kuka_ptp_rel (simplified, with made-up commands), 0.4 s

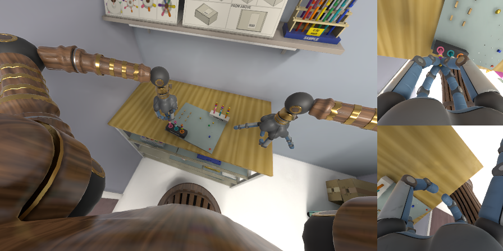R joints 71 95 -107 132 82 -74 -106, 494 -320 990, 0 0 -100, -98 22 0, 18, tips 0 -19 163, 146 0 157, 0 19 163, -146 0 158. L joints 55 98 -107 128 86 -72 -151, 531 223 1001, 0 1 -100, 73 -69 0, 8, tips 0 14 178, 13 1 178, 0 -14 178, -14 0 178. Torso joints 388. Base. Camera 105 13 1619, 53 11 -84, 19 -98 0

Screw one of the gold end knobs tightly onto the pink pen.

L: PTP_REL {A1 -0.05, A2 -0.03, A3 -0.03, A4 -0.02, A5 -0.04, A6 0.00, A7 0.03}
L: GRIP(12.7)
L: SET_thumb({thumb_x 0.0, thumb_y 4.1, thumb_z 1.3})
L: SET_index({index_x 5.2, index_y -0.5, index_z 1.8})
L: SET_middle({middle_x -0.4, middle_y -5.0, middle_z 1.4})
L: SET_ring({ring_x -5.0, ring_y 0.1, ring_z 1.4})
